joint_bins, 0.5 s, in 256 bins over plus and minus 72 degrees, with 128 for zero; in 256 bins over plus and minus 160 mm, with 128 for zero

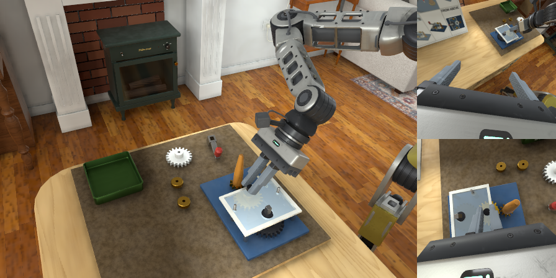R joints 41 75 -58 128 -144 71 73, 436 -327 72, 58 -15 -80, -25 -97 0, 15. L joints 48 42 -26 142 -105 89 17, 354 79 256, 41 -62 -67, -85 -52 -4, 110. Torso joints 462. Base. Camera 854 -58 601, -55 -53 -64, -72 69 4

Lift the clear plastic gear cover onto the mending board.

134 129 133 130 137 134 124 0 128 128 128 128 128 128 128 255 128 128 128 128
